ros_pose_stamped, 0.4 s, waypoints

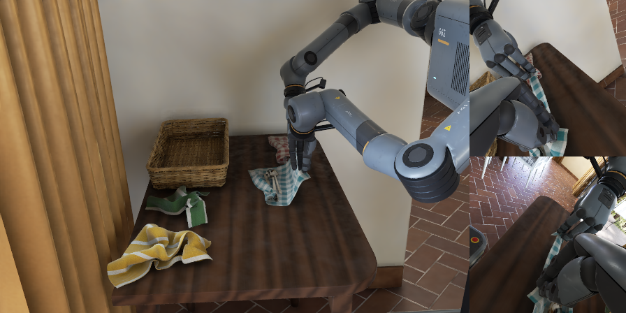R 432 -255 111, 1 0 -100, 9 100 0, 0, tips 15 40 124, 23 47 124, 6 50 126, -13 48 121. L 444 -101 103, 0 0 -100, 5 100 0, 0, tips 14 -39 124, 23 -45 123, 6 -50 126, -13 -47 121. Base. Camera 647 1064 648, -1 -92 -40, -100 3 -4
right_pose: {position: {x: 0.4323, y: -0.2550, z: 0.1108}, orientation: {x: 0.043, y: 0.999, z: 0.001, w: 0.004}}
right_gripper: {position: 0.0000}
right_thumb: {thumb_x: 0.0147, thumb_y: 0.0405, thumb_z: 0.1236}
right_index: {index_x: 0.0235, index_y: 0.0470, index_z: 0.1237}
right_middle: {middle_x: 0.0056, middle_y: 0.0500, middle_z: 0.1257}
right_ring: {ring_x: -0.0126, ring_y: 0.0478, ring_z: 0.1209}
left_pose: {position: {x: 0.4441, y: -0.1012, z: 0.1033}, orientation: {x: 0.023, y: 1.000, z: 0.002, w: 0.002}}
left_gripper: {position: 0.0000}
left_thumb: {thumb_x: 0.0144, thumb_y: -0.0387, thumb_z: 0.1242}
left_index: {index_x: 0.0233, index_y: -0.0449, index_z: 0.1230}
left_middle: {middle_x: 0.0056, middle_y: -0.0502, middle_z: 0.1259}
left_ring: {ring_x: -0.0126, ring_y: -0.0475, ring_z: 0.1208}
base: {forward: 0.0000, left: 0.0000, turn_left: 0.000}

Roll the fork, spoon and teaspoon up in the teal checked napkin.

right_pose: {position: {x: 0.3965, y: -0.2525, z: 0.0811}, orientation: {x: 0.036, y: 0.999, z: 0.001, w: 0.005}}
right_thumb: {thumb_x: 0.0190, thumb_y: 0.0616, thumb_z: 0.1150}
right_index: {index_x: 0.0226, index_y: 0.0366, index_z: 0.1190}
right_middle: {middle_x: 0.0056, middle_y: 0.0416, middle_z: 0.1220}
right_ring: {ring_x: -0.0129, ring_y: 0.0479, ring_z: 0.1209}
left_pose: {position: {x: 0.4093, y: -0.0991, z: 0.0757}, orientation: {x: 0.040, y: 0.999, z: 0.003, w: 0.000}}
left_thumb: {thumb_x: 0.0194, thumb_y: -0.0617, thumb_z: 0.1152}
left_index: {index_x: 0.0226, index_y: -0.0361, index_z: 0.1192}
left_middle: {middle_x: 0.0056, middle_y: -0.0418, middle_z: 0.1212}
left_ring: {ring_x: -0.0131, ring_y: -0.0481, ring_z: 0.1208}
